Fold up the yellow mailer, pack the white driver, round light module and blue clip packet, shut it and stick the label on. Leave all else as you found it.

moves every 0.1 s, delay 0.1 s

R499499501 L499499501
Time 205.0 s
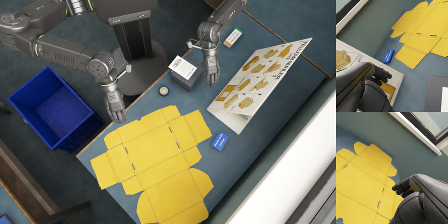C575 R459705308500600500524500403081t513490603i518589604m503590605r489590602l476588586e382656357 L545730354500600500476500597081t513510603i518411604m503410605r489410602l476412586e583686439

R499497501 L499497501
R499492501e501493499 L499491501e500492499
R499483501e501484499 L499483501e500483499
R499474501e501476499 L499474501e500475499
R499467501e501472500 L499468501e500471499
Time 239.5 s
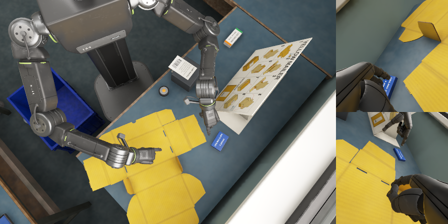C575 R481745268500600500600500508000t528565579i524593602m504534554r491532550l481532546e391704296 L543742301500600500466500594059t513508604i513411604m505464562r492467554l482468549e543711397

hold
Rt499500501 Lr500500501
Rt499491511i497499501
Rt496470523i493498501m501501503r500500501l501500501
Rt490440525i491497501m501502506r500500502
Rt488439515i492497501m501501506r500501504l501501503
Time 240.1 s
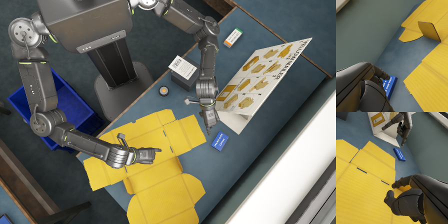C575 R481745268500600500600500508001t526549595i520592603m505534556r491532550l482531546e391704296 L543742301500600500466500594061t513511603i513411604m505463562r492467556l482468550e543711397

Rt488450503m500501505l501500502
Ri497499500m500501503
Ri499499500l500500501
Rm500501501r500501501
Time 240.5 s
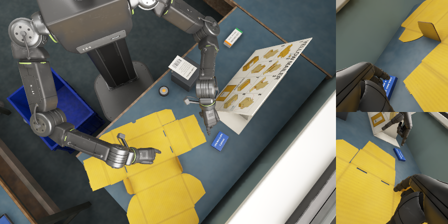C575 R481745268500600500600500508058t513492604i513589604m505536562r492533553l482532548e391704296 L543742301500600500466500594061t513511603i513411604m505463562r492467556l482468550e543711397

hold
Rl500501501
Rr500500501
Rr500500501
R502500503t500507501i500492502 L500502500500499500500t500498501i500503501
R518502512500499500500t500512501i500486502 L503513497499495498500t500492501i500508501
R537504523500498500500t500515501i500483501 L506526493499491497500t500489501i500511501
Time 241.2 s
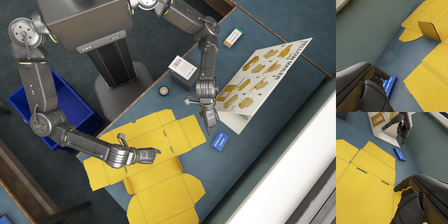C575 R482745269500600500600500508058t513491604i513587604m505536562r492533555l482533550e391704296 L543742301500600500466500594061t513510603i513411604m505463562r492467556l482468550e543711397

R551507530500496500500t500512500 L509536490499489495500t500488501i500512501
R556511532500496500500t500512500i500489500m500500499 L510537489499490495500i500506500
R555520527t500502500i500499500m501500500 L507527492499493496500i500506500
R550527521t500501500m500500501 Lt500497498i500505500
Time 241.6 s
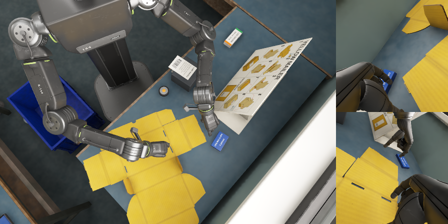C575 R496747277500600501599500512033t513507605i513570605m505537562r492533555l482533550e404705299 L546752298504600500456502590041t513497606i513424605m505463562r492467556l482468550e539716394

R534523513m500500501 Lt499500500i500507500
R517513507 Lt501482499i502522497m500500498r500500498l500499499
Lt500498500i499500500m501500500r500499500l500499500
Lt500500499i500495500m500500501
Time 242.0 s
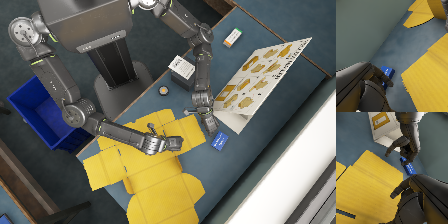C575 R510755282500600501599500513033t513508605i513570605m505536563r492533555l482533550e419705305 L547756297506600499453504588031t513493605i513435605m505463562r492467555l482467550e538717393

Lt499503500i499491501m500500501r500500501l500500501
L499500501500500499500t500502500i500496500
R499504501 L497504500502499495500t500501500
R499509501 L494508499503497491500
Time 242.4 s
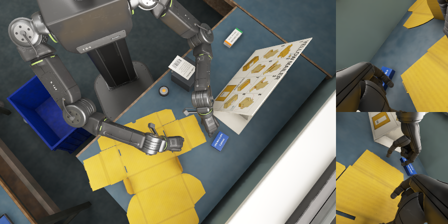C575 R510755282500600500599500513033t513508605i513571605m505536563r492533555l482533550e419705305 L547756297506600499453504588031t513491605i513431605m505463563r492466556l482467550e538717393

R498512500e504499502 L492507497502492491500i500499500
R498510500e504497501 L492504497500488494500
Re503497500 L493501497499487498500
Ri499500500 L494500498498488500500
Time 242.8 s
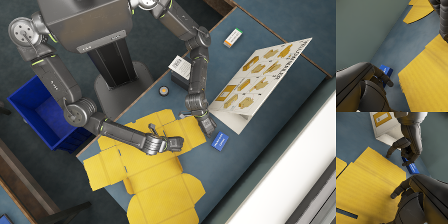C575 R510758282500600500599500513033t513508604i513570605m505536563r492533555l482533550e419705305 L546758296515599502447506585033t513492605i513430605m505463562r492466556l482467550e535720391

L496500498495493506500
L498500499492496511500
R498504500 L499500500489500515500
L500499501488501517500t506501500
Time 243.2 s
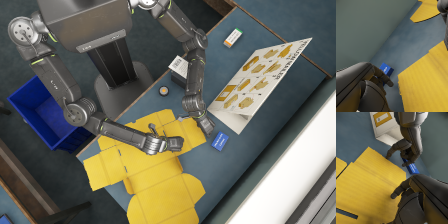C575 R510758282500600500599500513033t512508604i513570605m505536563r492533555l482533550e420704305 L544758295510600499439507579033t508492604i513430605m505463562r492466556l482467550e533721390

L500499501488501518500
L500498500490500518500t508501500
Ri499502501 L500498500495500518500t509501501
Ri500502501 L500497499500501518500t510501501
